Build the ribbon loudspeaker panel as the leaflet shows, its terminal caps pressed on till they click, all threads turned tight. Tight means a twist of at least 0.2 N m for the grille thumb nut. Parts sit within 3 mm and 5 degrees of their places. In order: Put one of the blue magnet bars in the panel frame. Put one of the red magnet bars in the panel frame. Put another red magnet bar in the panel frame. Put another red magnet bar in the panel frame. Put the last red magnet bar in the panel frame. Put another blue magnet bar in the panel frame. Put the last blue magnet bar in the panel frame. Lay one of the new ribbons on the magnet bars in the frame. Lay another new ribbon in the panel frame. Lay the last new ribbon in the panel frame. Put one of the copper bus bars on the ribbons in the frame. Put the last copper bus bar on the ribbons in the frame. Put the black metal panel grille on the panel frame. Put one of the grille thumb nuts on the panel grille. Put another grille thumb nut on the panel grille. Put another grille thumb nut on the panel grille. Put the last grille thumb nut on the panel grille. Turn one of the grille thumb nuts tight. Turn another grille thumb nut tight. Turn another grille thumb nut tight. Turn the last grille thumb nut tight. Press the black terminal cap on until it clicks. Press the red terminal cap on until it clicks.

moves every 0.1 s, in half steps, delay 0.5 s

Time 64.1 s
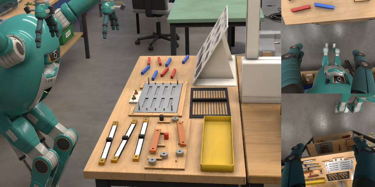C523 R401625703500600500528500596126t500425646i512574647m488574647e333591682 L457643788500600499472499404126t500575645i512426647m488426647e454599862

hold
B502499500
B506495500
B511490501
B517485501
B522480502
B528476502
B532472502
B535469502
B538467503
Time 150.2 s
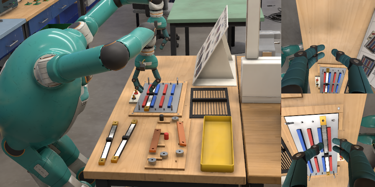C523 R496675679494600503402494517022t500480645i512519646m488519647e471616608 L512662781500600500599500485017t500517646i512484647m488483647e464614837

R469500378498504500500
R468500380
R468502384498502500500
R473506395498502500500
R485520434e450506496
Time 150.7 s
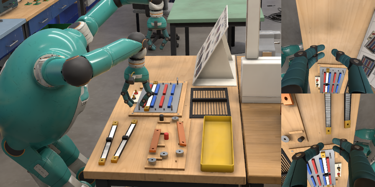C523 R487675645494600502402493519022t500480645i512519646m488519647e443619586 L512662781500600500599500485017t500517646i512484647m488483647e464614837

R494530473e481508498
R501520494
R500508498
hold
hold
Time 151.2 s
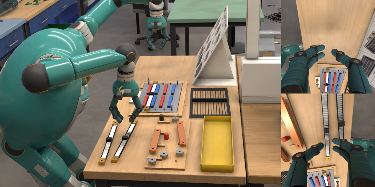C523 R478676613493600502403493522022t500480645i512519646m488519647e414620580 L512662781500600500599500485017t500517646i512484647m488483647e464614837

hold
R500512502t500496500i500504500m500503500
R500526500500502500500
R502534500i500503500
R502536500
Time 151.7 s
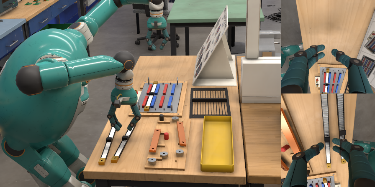C523 R477680610493600501403493522022t500480645i512519646m488519647e412621579 L512662781500600500599500485017t500517646i512484647m488483647e464614837

R500530500
R498524500
R500512500
hold
R500500500
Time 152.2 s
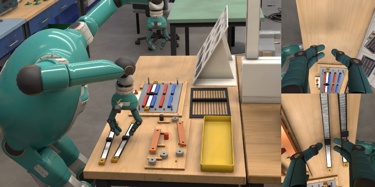C523 R477685610493600501403493523029t500477645i512522646m488522647e412622579 L512662781500600500599500485017t500517646i512484647m488483647e464614837

hold
Rt500503501i500496500m500496500
Rt500504501i500495500m500495500
Rt500504500m500495500
Rt500506500i500495500m500495500
Rt500506500i500495500m500495500
Rt500505500i500495500m500495500
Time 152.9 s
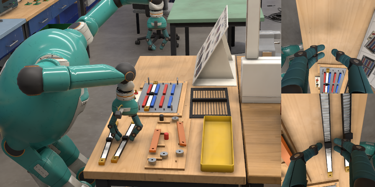C523 R477690610493600501403493523029t500476645i512522646m488522647e413622579 L512662781500600500599500485017t500517646i512484647m488483647e464614837

Rt500499500i500501500m500498500
Rt500506497i500496498m500496498
Rt500512495i500492497m500492497
R500498500t500517493i500488496m500489495
R500490500t500515494
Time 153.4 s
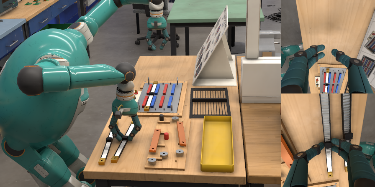C523 R477690610493600501403493523016t500483646i512516647m488516647e413622579 L512662781500600500599500485017t500517646i512484647m488483647e464614837

R500474500m500488496
R503458504i500487495m500490496
R509442525t500511495i500489495m500493497
R519438551t500513494i500488495m500492496
R528458580500498500500t500514494i500487495m500491497
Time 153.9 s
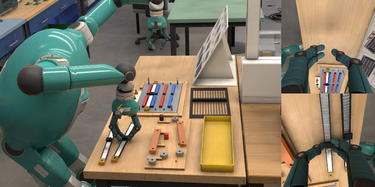C523 R477689610493600501403493523013t500485645i512515646m488514646e413622579 L512663781500600500599500485017t500517646i512484647m488483647e464614837

R537484601500496502500
R541498610e609492525
R541500612500498500500e609488535
R539498612e609490545
R539500611500498500500e607492554
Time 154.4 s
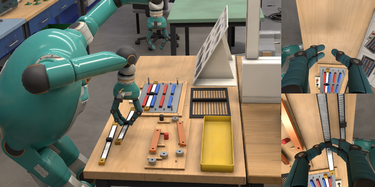C523 R480676617494600501403494523012t500485645i512515646m488513646e416621580 L512662781500600500599500485017t500517646i512484647m488483647e464614837

R541500610502496500500e601490563
R541498612502496500500
R539498612
R541498612500498500500
R541500612500496500500
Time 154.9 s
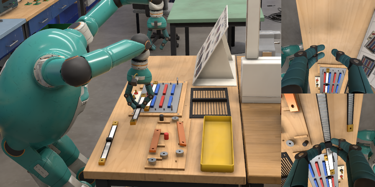C523 R491676647493600501402493520011t500486645i512515646m488513646e445619587 L512662781500600500599500485017t500517646i512484647m488483647e464614837

R541502610
R537510603502498498500e554500593
R532518585502498498500e538502576
R519528551
R506530517
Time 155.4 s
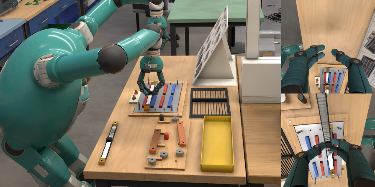C523 R503676678492600501402492517011t500486645i512515646m488513646e472618607 L512662781500600500599500485017t500517646i512484647m488483647e464614837

R500520500
hold
R500500500
hold
hold
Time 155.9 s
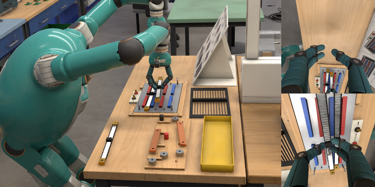C523 R510680699493600501401493515011t500486645i512515646m488513646e485619629 L512663781500600500599500485017t500517646i512484647m488483647e464614837

hold
R502500500505504503500
R502500500509510506500
R502502500509510506500
R502504500507508505500
R502504502505506503500
hold
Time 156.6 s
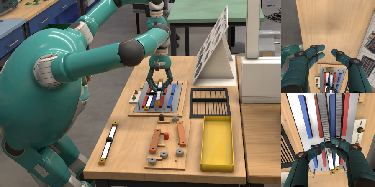C523 R510682699493600501401493515011t500486645i512515646m488513646e485620629 L512662781500600500599500485017t500517646i512484647m488483647e464614837

hold
hold
hold
hold
hold
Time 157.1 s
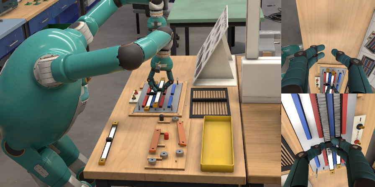C523 R511683699489599509403487522011t500486645i512515646m488513646e485623626 L512662781500600500599500485017t500517646i512484647m488483647e464614837

R498504498
R496508499
R498508498
R500508500t500513494i500486494
R500508500
R500508500
R500506500
R498506500
hold
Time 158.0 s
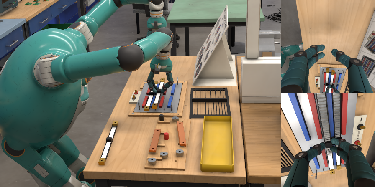C523 R510684699489599509403487522011t500486645i512515646m488513646e485623626 L512662781500600500599500485017t500517646i512484647m488483647e464614837

hold
R500502500500498500500t500507498i500493498m500496499
Rt500501500i500500501m500501500
Rt500499500i500502500m500502500
R498498500t500498499i500503500m500503500
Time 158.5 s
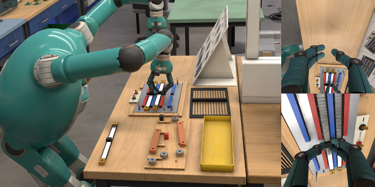C523 R511686699489599509403487522011t500485645i512515646m488512646e485624626 L512663781500600500599500485017t500517646i512484647m488483647e464614837

R498480498t500498499i500504500m500504500
R494458493
R483446467500500498500i500502500m500503500
R467452435t500499500m500503500
R453470410498498498500
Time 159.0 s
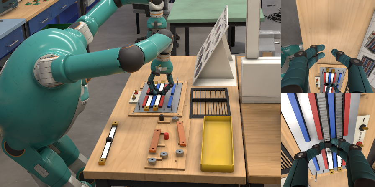C523 R511686699489599509403487521015t500482646i512515646m488513646e485624626 L512663781500600500599500485017t500517646i512484647m488483647e464614837

R446490395498496498500
R443500389498496500500e422496406
R443500389498496500500e410494410
R443500391496496499500
R443500391496496499500i500501501
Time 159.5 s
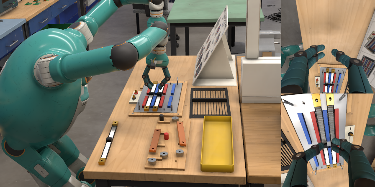C523 R505676690490599509403488521020t500481645i512518646m488518646e480620619 L512663781500600500599500485017t500517646i512484647m488483647e464614837

R443500391496496501500
R443498391498496500500
R444498393498496500500
R444498393496496499500
R443500391496496499500
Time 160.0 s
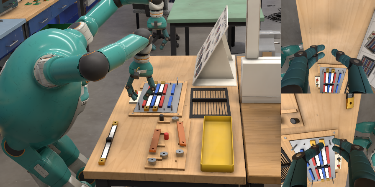C523 R490675660492600506402491518021t500480645i512518646m488519646e458618595 L512662781500600500599500485017t500517646i512484647m488483647e464614837

R446500393498496498500
R449504398498496498500e386510501
R455510409e405512507
R472520444498498500500e444508507
R487528476
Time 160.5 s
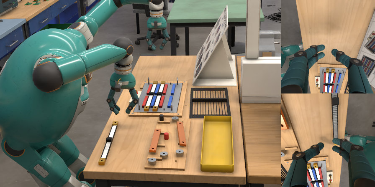C523 R474675630493600503401492514022t500480645i512520647m488519646e424620581 L512663781500600500599500485017t500517646i512484647m488483647e464614837

R497520495
hold
hold
hold
hold
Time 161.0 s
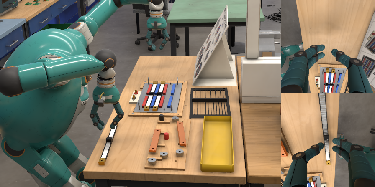C523 R462678608493600502401493512022t500480645i512520647m488519646e396622581 L512663781500600500599500485017t500517646i512484647m488483647e464614837

R506514501t500496501i500503500m500504501
R508528498500498500500
R506536499m500503500
R504536499t500499500
R502530500
R500522500
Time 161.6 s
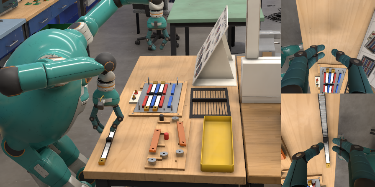C523 R462680608493600501401493512022t500480645i512520647m488519646e396622581 L512662781500600500599500485017t500517646i512484647m488483647e464614837

R500514500
hold
hold
hold
Rt500505500i500494500m500495500
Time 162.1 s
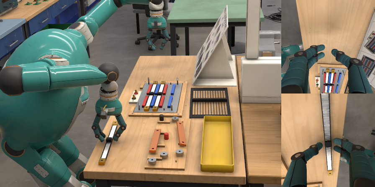C523 R464688608493600501401493511029t500477646i512522647m488522646e398622581 L512662781500600500599500485017t500517646i512484647m488483647e464614837

hold
Rt500505500i500494500
Rt500505500i500494499m500495500
Rt500505500i500494499m500495500
Rt500501500i500499500
Rt500503499i500497499m500499500
Rt500509496i500493497m500495498
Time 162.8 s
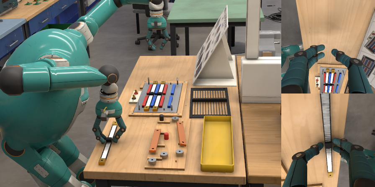C523 R464690608493600501401493511022t500480646i512519647m488519646e398621581 L512662781500600500599500485017t500517646i512484647m488483647e464614837

R500498500t500515494i500488495m500491496
R500492500t500516493i500487495m500489495
R500474500
R503458504
R512442520t500510496i500490497m500493498
R525438542t500512495i500489496
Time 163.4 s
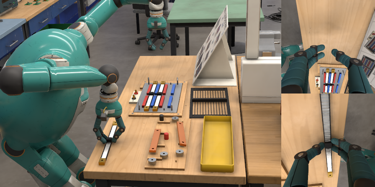C523 R464690608493600501401493511015t500484646i512516647m488515647e398621581 L512662781500600500599500485017t500517646i512484647m488483647e464614837

R540456567t500513495i500488496m500491497
R552482587t500514494i500487495m500489496
R559496598498502500500
R559500600m500490496e630496517
R559500600500502500500e626492530
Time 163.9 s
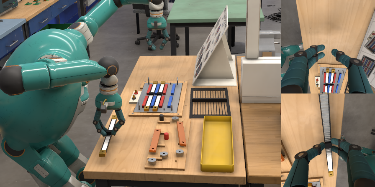C523 R465681609493600501401493511013t500485645i512515647m488514646e399621581 L512662781500600500599500485017t500517646i512484647m488483647e464614837

R561498600e623490542
R561500600502502500500
R559500600
R559498600500502500500
R559498600
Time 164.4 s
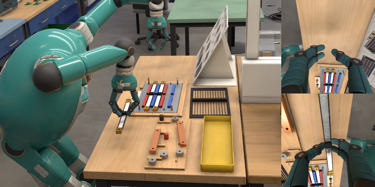C523 R479675632493600500401493512013t500485645i512515647m488514646e428620581 L512662781500600500599500485017t500517646i512484647m488483647e464614837

R561498600e586494585
R561500600502502498500e575494587
R559500602e567498590
R559502598
R555508589
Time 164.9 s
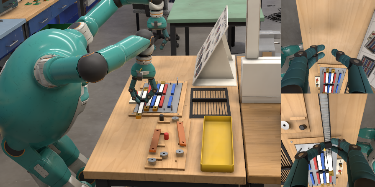C523 R495675660493600501401493514013t500485645i512515647m488514646e460619596 L512662781500600500599500485017t500517646i512484647m488483647e464614837

R546520574500502500500
R528528545
R509530514502500498500
R500520500
hold
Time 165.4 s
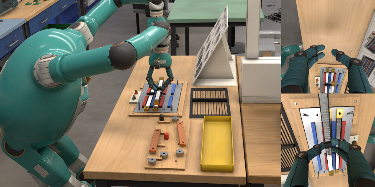C523 R512676687493600501401493515013t500485645i512515647m488514646e481619620 L512662781500600500599500485017t500517646i512484647m488483647e464614837

hold
hold
hold
hold
R502506502505504503500
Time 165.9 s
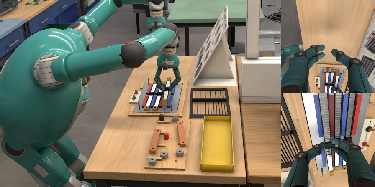C523 R518682698493600501401493515013t500485645i512515647m488514646e487623631 L512662781500600500599500485017t500517646i512484647m488483647e464614837

R505512503509508506500
R504512501
R502510500502502502500
R500508500
R500508500
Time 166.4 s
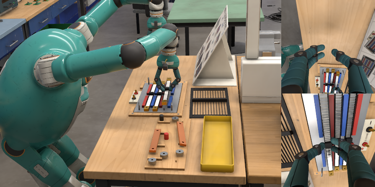C523 R518682698493600502401493516013t500485645i512515647m488514646e487623631 L512662781500600500599500485017t500517646i512484647m488483647e464614837

R500508500
R500508500
hold
hold
hold
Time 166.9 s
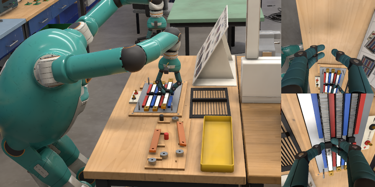C523 R519685698490599506402489519012t500485645i512515647m488514646e487625629 L512662781500600500599500485017t500517646i512484647m488483647e464614837

Rt500507497i500493497m500495498
Rt500501500i500499500m500499500
Rt500499500i500502500m500502500
R498498500t500498500i500503500m500503500
R498478498t500498499i500504500m500504500
R498456490
R494448460500500498500t500499500i500503500
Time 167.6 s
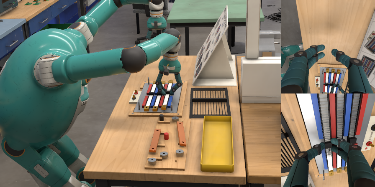C523 R519686698490599506402489519013t500485645i512515647m488514646e487626629 L512662781500600500599500485017t500517646i512484647m488483647e464614837

R489454425t500499500i500501500
R485470395500498498500t500499500e453482418
R482488381497498496500m500501500e441488408
R479496378
R479498378498498498500
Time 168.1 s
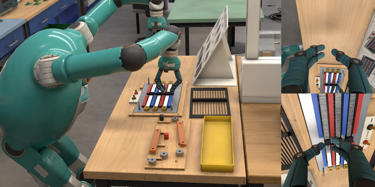C523 R519682697491599506402490519020t500481645i512518647m488518646e486624629 L512663781500600500599500485017t500517646i512484647m488483647e464614837

R481498377497498496500
R481498375
R481496375498500498500
R481496377497498496500e420496449
R481496377497498496500
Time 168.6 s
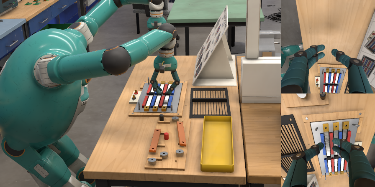C523 R514675670493600505402493518022t500480645i512519647m488519646e473620607 L512663781500600500599500485017t500517646i512484647m488483647e464614837

R482496379497498496500
R481498377497498496500
R481498377
R482500383497500496500
R485506395497500496500
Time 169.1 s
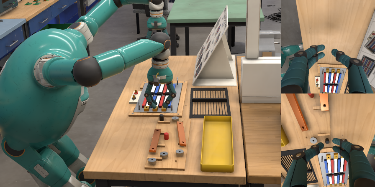C523 R509674636496600503401496517022t500480645i512519647m488519646e451621589 L512662781500600500599500485017t500517646i512484647m488483647e464614837

R491518435
R496528472
R501522494
hold
hold
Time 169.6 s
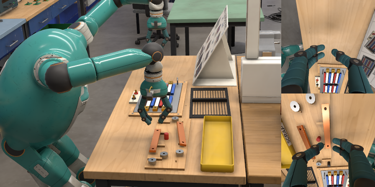C523 R503673603499600501401499515022t500480645i512519647m488519646e432622582 L512662781500600500599500485017t500517646i512484647m488483647e464614837

hold
hold
R502512510t500494500i500505500m500505500
R504526518
R504536518
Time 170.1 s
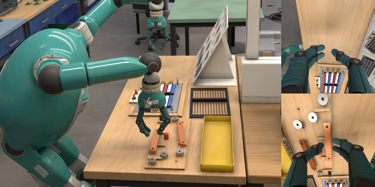C523 R502678594500600501401500515022t500480645i512519647m488519646e428623580 L512663781500600500599500485017t500517646i512484647m488483647e464614837

R502538510
R501534504
R502524502
R500514502
hold
hold
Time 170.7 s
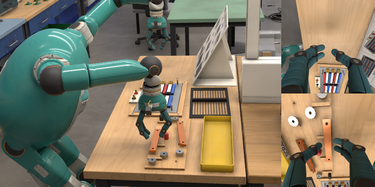C523 R502682597500600500401500515032t500475645i512524647m488524646e429623581 L512663781500600500599500485017t500517646i512484647m488483647e464614837

hold
Rt500504500i500495500m500495500
hold
Rt500504500i500495500
Rt500504500i500495500m500495500
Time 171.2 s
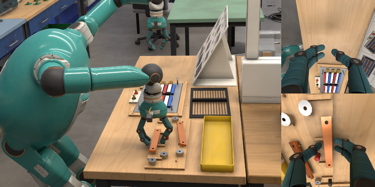C523 R503688598500600500401500515033t500474645i512524647m488524646e430624580 L512662781500600500599500485017t500517646i512484647m488483647e464614837

Rt500504500i500495500m500495500
Rt500504500i500495500m500495500
Rt500500501i500499499m500499500
Rt500506498i500494498m500495498
R502498500t500513495i500489496m500490496
R502492500t500518492i500486495m500486495
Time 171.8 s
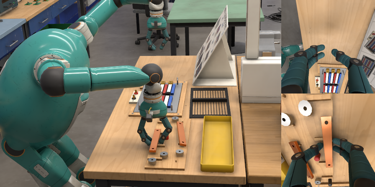C523 R503688598500600500401500515023t500479645i512519647m488519646e429624580 L512662781500600500599500485017t500517646i512484647m488483647e464614837

R500474500m500487495
R500458508500494500500t500518493i500485495m500486495
R500452533500478500500t500517493
R502456561498460500500
R504470581498448498500e529490511
R503486587500442500500e535490513
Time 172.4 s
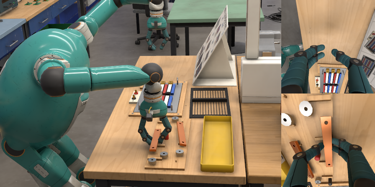C523 R503687597500600500401500515017t500482645i512516647m488516646e430624580 L512663781500600500599500485017t500517646i512484647m488483647e464614837

R504494589502440500500
R504496589502440500500
R504494589500442500500
R504494589500442500500
R504494589500440500500
